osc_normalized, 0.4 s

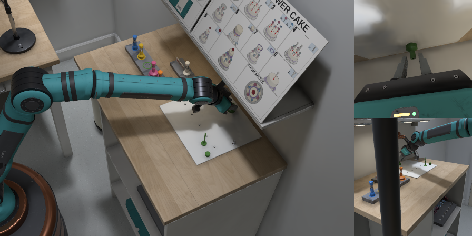R 1003 -247 50, 70 1 -72, -2 100 0, 29. Camera 226 -1099 1415, 33 52 -79, 87 -48 4

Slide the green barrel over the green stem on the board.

[0.001, -0.002, -0.009, 0.000, 0.000, 0.000, 0.47]
